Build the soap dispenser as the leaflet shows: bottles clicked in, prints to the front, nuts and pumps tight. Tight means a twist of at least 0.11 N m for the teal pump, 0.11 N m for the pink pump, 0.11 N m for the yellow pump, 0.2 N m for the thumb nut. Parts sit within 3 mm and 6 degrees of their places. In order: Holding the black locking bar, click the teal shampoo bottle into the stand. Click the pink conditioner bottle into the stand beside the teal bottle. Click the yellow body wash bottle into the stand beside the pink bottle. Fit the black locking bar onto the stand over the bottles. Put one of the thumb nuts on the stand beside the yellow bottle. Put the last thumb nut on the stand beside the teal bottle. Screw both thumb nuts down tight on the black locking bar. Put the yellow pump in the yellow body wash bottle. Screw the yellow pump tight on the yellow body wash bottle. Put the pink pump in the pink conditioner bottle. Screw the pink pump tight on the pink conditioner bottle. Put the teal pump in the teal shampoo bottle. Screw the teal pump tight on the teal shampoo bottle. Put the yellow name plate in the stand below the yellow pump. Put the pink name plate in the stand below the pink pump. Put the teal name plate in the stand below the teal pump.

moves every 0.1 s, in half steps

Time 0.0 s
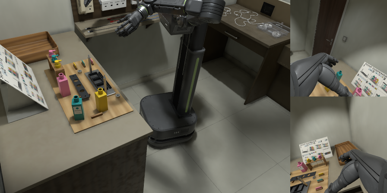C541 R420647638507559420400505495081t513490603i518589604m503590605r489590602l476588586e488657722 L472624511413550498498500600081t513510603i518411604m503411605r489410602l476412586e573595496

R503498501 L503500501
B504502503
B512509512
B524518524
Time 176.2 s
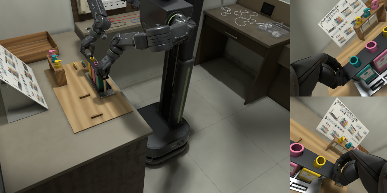C541 R424687548501600500403501475018t510524604i521555605m505555605r492533552l483533547e426606618 L452688500500600500589499545017t516477604i520447605m504447605r492466553l482467548e517610459

R501498502501578502500t504519494i498490497r500500498l501500498e525448402 L502498499500578500500m500514494r500500498l501500498
R501498502501568502500t506519494r500500498l500500498e528450409 L503498501501568502500t497473489m501512495r500500498l500500498e548506480
R501498502501554502500t508521493i498488497m500492497r500500498l500500498e530458426 L501498502501554502500
R501496502501542502500t510524491i497487496m499491496r500500498l500500498e526466442 L502498504501542502500t492473489i497517494r500500498l500500498e525510488
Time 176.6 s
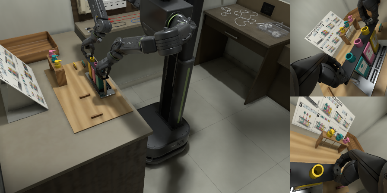C541 R424687548500600500401500514017t507525603i521553605m506554604r492533550l483533545e430597604 L452688499500600501600500508015t522476604i520446605m504450604r492466550l482467546e525611455

R501498502500536500500t512526489i497487495m499489495e526472448 L502498504500538500500t489473489r500500498
R501498502500536500500r499501498l500501499e524476453 L502498504500536500500e515512491
R501498502500534500500t514526489i497487495l500501499 L502498504500536500500t486474489m501509496r500499498l500499499e515514491
R501496502500534500500t515526489e520486462 L502498504500536500500
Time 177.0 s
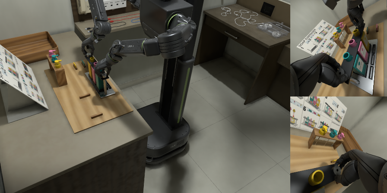C541 R424687549500600500406500534015t505525603i521553605m505554604r492534548l482534544e434593596 L452688499500600500599500488015t524475604i518445605m505450604r492466548l482466544e529612453

R501498502500532500500e521486464 L502498504500534500500t483474488l500499499e509508496
R501496502500524500500t517526489r500501499l500501499 L502498504500524500500
hold
Rt518526489i497485494m500491496
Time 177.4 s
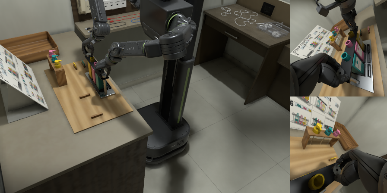C541 R424687549500600500411500545015t506526603i521554605m504553604r492535547l482535543e437591592 L452687499500600500597500476017t518477604i518445606m505450604r492466548l482466543e530613452

R500498500 Li500518494m500509496r500499499l500499499
Rt519526488r500502500 Lt491472488i500518494m500508496
Lt499477491
R500496500500506500500 L506498508500506500500t513486495i497516494m499509496r499499500
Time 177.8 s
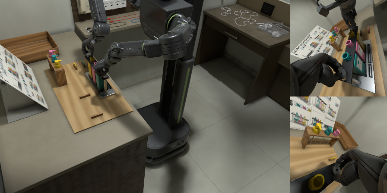C541 R424687549500600500411500546015t507525603i521553605m504552603r492536547l482535543e437591592 L451687499500600500597500475000t501457596i521449605m506453603r492465547l482465542e530613452

R500496500500514500500 L508498507500514500500t513491498e505512496
R500498500500522500500 L510500507500522500500i497515495e505514496
R500498500498526501500 L508500507500526500500t512491497i497516494m499511495r500499500e505512496
R500498500498526501500t518527488i496484494m500494498 L510500507499528498500
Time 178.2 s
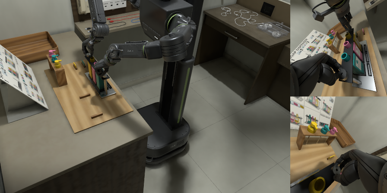C541 R424687549500600500416500555015t508525603i521553605m504551603r492537547l482535543e437592590 L451687499499600500594501465000t503456597i520450606m506453604r491464547l481465542e531615452

R500498500500528500500 L508500507501528497500t511490496i497517493m499513494
R500498500500522500500 L507500506502522499500i499518493
R500498500500514500500 L509502505502514499500
Ri496483493 Lt510489496
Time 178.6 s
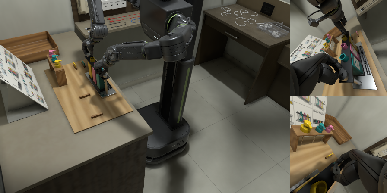C541 R424687549500600500424500565015t508525603i521553605m504551604r492537547l482535543e437593589 L451687500499600501588501453000t505456598i522452605m508453605r491464547l481465542e531615452

R498498501 Lt510489495i494516494m496513494
L510502502499500498500t510488495
Li494516494m496514493
Li497518492m498515492
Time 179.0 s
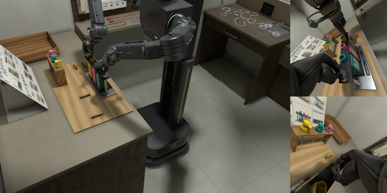C541 R424687549500600500424500565014t508525604i521553605m504550603r492537547l482535543e437593589 L452687500499600501588501452000t503456598i519451606m506453605r491464547l481465542e531615452

R498498501500502500500 L506500499t512487494i498519492
L509490500m497515492
L511476499i493517493
L510462498i499519492
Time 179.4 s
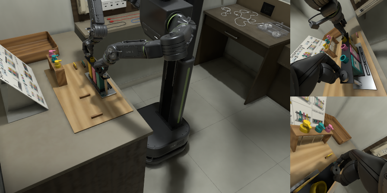C541 R424687549500600500424500566014t508525604i521553605m504550603r492537547l482535543e437593589 L452685500500600500588501452000t505455599i514451606m506452606r491464547l481465542e531614452

L511452499498500496500e512474503
L512454501i500516493e509474505
L505464502t510487493i499504498m497517491
Li500500501
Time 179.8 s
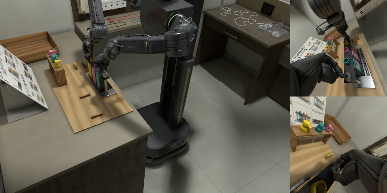C541 R424687549500600500424500566014t509525604i522554605m504550603r492537547l482535543e436593589 L453678500501600500588499452000t506455599i517469599m506452606r491464547l481465542e534610452

hold
Lt510486493
R501500502500500500500
Lt510487492i500501499
Lm499516491
Ri495481492m500496498
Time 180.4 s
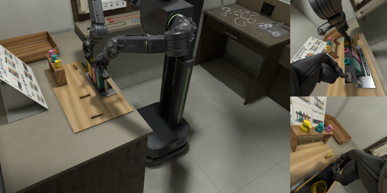C541 R424687549500600500424500565014t509525604i522554605m504550603r492537547l482535543e437593589 L453677500501600500588499452000t506456599i517469600m505453607r491464547l481465542e534610452

Li500500501
Lt509489493i500499501m497515492
Ri498483493m500495497 L497496504t507497498i501496503m497510496r500499498l500499499
Rt511524489i499483494m500497499 L494494505501500502500t507504501i501494502m497507498
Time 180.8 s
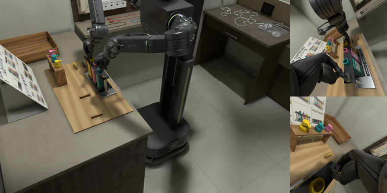C541 R425687549500600500424500566011t514527603i518555605m504546602r492537547l482535543e437593589 L453677500501600500588499452000t507456599i517468601m508453606r491464547l481465542e533610452

Lt506508503i502493503m497504500r500500499l500500499
Lr500501502l501501502
Lm499503499r500502503l501502503
Lt504503501r500501504l501502503
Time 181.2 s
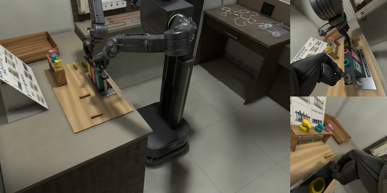C541 R425687549500600501425500566010t514527603i518555605m504544601r492537547l482535543e437593589 L452677500500600500588500452000t509461600i518465603m505455607r492464547l482465543e533610452

Rt510523490 Lr500501503l501501503
Lm500503499
Lt503503501i502496502l500500501
hold
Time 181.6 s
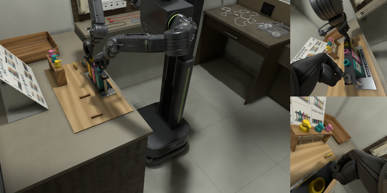C541 R425687549500600501425500566010t514527603i517555605m504544601r492537547l482535543e437593589 L452677500500600500588500452000t509462600i518465603m505455607r492465550l482466546e533610452

Rt509523490 L496500502
Lm500503498
hold
L499498503
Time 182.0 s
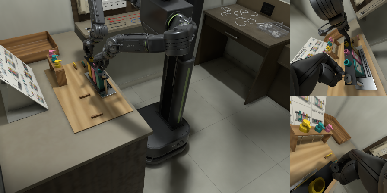C541 R425687549500600501425500566010t514527603i517555605m504544601r492537547l482535543e437593589 L452677500500600500588500452000t510463600i520461604m505457606r492465550l482466546e533610453

Rt508522491
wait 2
Lt502502501i500499500m500501499r500500501
Lt502509502i502492502m500494500r500500502l500500501
Lt501520502i501481502m501483500r500501504l501501502
Lt501524502i500475501m500478500r500501504l501502503
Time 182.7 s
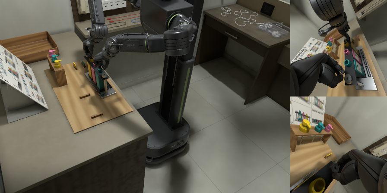C541 R425687549500600501425500566010t513527603i517555605m504544601r492537547l482535543e437593589 L452677500500600500588500452005t512471602i521454606m506451606r492465552l482466547e533610453

Lr500501503
Ll500500501
Rt507522491m500500499 Lm500497499r500500501l500500501
Lt500501500
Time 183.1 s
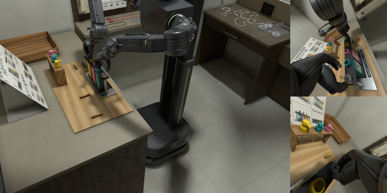C541 R425687549500600501425500566010t513527603i517555605m504544601r492537547l482535543e437593589 L452677500500600500588500452041t512488603i520435606m506434606r492466555l482468549e533610453

Lt500500501l500500501
Ll500499501
Lt501499502
Lt501499501
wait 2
L503514501t500496500i500503500m500504500
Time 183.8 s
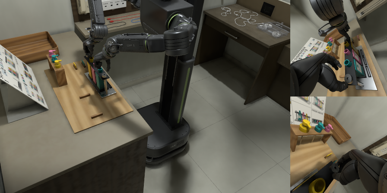C541 R425687549500600501425500566010t512527603i517555605m504544600r492537547l482535543e437593589 L452677500500600500588500452041t513488605i520435606m506434605r492466556l482467550e533610453

L503526501t500495499i500504499m499502499
L504538500498500501500t501486498i499508499m499507499r500500498l500500498
L503540501t500499500i500502500m500501500r499500500l501500500
L503540501t500491499i499505499m500505499r500500499l500500499
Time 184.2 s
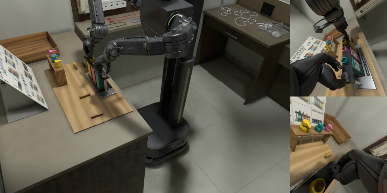C541 R425687549500600501425500566010t512527603i517555605m504544600r492537547l482535543e437593589 L453682500500600500588500452026t513479604i520441605m505439605r492466555l482467549e532612452

Rt507521491i500482494 L501534502t499505501i500497500m500499501r500500501l500500501
L501524502
Lt500505501
Lt500502500
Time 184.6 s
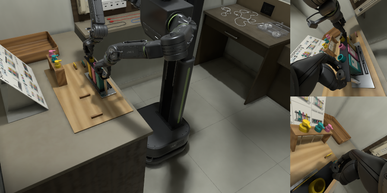C541 R425687549500600501425500566010t512527603i519555605m504544600r492537547l482535543e437593589 L453687500500600499588500452032t512483605i520438605m505438605r492466555l482467550e531614452

hold
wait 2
L500500500500494500500
L500500500500478500500
Rt506521492 L501500502500456500500
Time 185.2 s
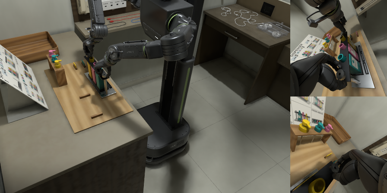C541 R425687549500600501425500566010t512527603i519555605m504544600r492537547l482535543e437593589 L453687500500600499590500455033t512484604i520438605m505438606r492466555l482467550e531614452

L501498502500436500500
L499498503500420500500e483514501
L498498501501404502500
L496498502499392503500e442514518
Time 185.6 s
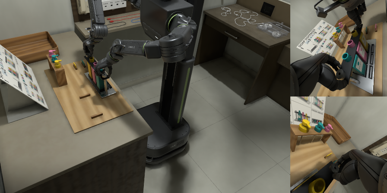C541 R425687549500600501425500566010t512527603i519555605m504544600r492537547l482535543e436593589 L453687500501600500600499498033t512484604i520438605m505438606r492466555l482467550e529617452

L496498502499388503500
L497498504498390501500e410482544
L500498504500392500500e404446563
L501498502498390501500e397420586
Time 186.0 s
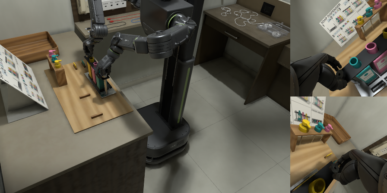C541 R425687549500600501425500566010t512527603i519555605m504544600r492537547l482535543e437593589 L452687500500600501581499559033t512484604i520438605m505438606r492466555l482467550e515615458

L502498499497392499500e406412597
L502498499497422499500e435436577
R497500499
hold
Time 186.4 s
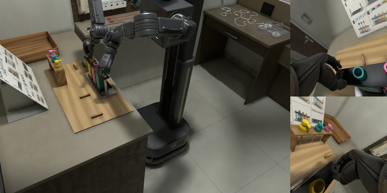C541 R425687549500600500425500566010t512527604i519555605m504544600r492537547l482535543e437593589 L453687500500600500545500589033t512484604i520438605m505438606r492466555l482467550e503603471

hold
hold
hold
R501500502500500500500
hold
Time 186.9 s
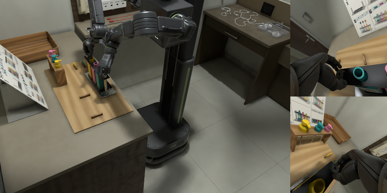C541 R425687549500600501425500566010t512527604i519555605m504544600r492537547l482535543e437593589 L453687500500600500542500591033t512484604i520438605m505438606r492466555l482467550e503603472

hold
hold
hold
R496498497500496500500t504515495i500489496
R494500496498494501500t501503499i500497499
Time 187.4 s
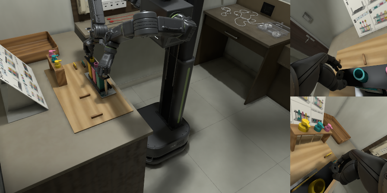C541 R425687549500600501425499566010t512526604i519555605m504544600r492537547l482535543e437593589 L453687500500600500542500591033t512484604i520438605m505438606r492466555l482467550e503603472

Rt500499500i500501500m500501500
R496500497498494501500t500499500i499501500m500502500
Rt501499500i500502500m500503500
R498498496500494500500t501499500i500503500m500504501
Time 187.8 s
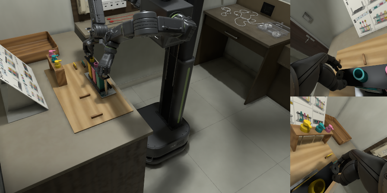C541 R425687549500600500423500564014t511524604i519556605m504544599r492537547l482535543e437593589 L453687500500600500542500591033t512484604i520438605m505438606r492466555l482467550e503603472

Rt502493500i500507500m500511503r500500501l500500501
R498498496500494500500t502489500i500508500m501519505r500498505l501498502
Rt501491500i501505500m501523505r500499503l500498504
R502500499499492498500m501513503r500498505l500499503
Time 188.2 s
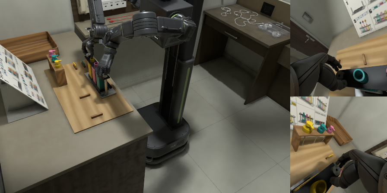C541 R424687549500600500422500562035t513515604i519564606m505561604r492535550l482533545e437593589 L452687500500600500542500591033t512484604i520438605m505438606r492466555l482467550e503603472

R502498499499480498500t500499500m501503501r500500503l500500502
R502498499500466500500l500501503
R502498499500456500500t500501501r500500502
R502500499500456500500l500500502
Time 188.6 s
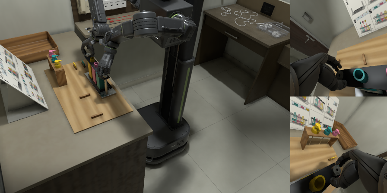C541 R424687548500600500411500545038t512514604i520564606m506564605r492535554l482534548e436592591 L453687500500600500542500591033t512484604i520438605m505438606r492466555l482467550e503603472

R503500501500468500500t500501500
Rr500500501
Rr500499501l500500501
hold
Rl501499501
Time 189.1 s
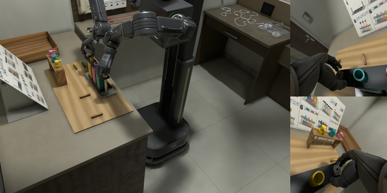C541 R424687548500600500407500536037t513515604i520564606m506564605r492534555l482533550e436591593 L453687500500600500542500591033t512484604i520438605m505438606r492466555l482467550e503603472

hold
Lt500495500i500504500m500506500
L503498501500502500500e499490507
L505498502t500495500i500504500e500484509
L507498501500504500500t500501500i500504500m500506499e501480511
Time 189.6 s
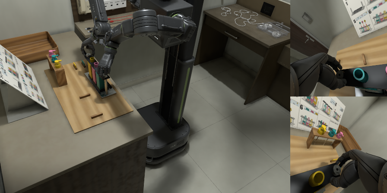C541 R424687548500600500407500536037t513515604i520564606m506564605r492533555l482533550e436591593 L453687500500600500543500590025t513481605i520442605m505444606r492466555l482467550e503602473

L507498501500504500500i500504500m500506500e501482511
L504500500500504500500i500504500e499482512
L503500501500504500500i500504500m500500499e499482512
L501498502500504500500i500504500m500499499e498482514
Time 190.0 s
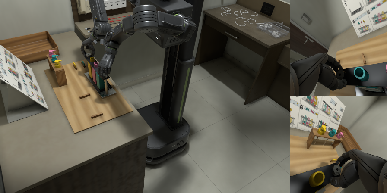C541 R424687548500600500407500536037t513515604i520564606m506564605r492533555l482533550e436591593 L453687500500600500545500589023t513482605i520446605m505447606r492466555l482467550e503598475

L501498502500514500500i500504500e503484507
R501498502 L501498502500534500500t500495499i500502499m500503499
L503500501500548500500t501484497i499506498m500508498r500500498l500500498
L504500503500554500500t501483496i499507497m500508497l501500498e536508463
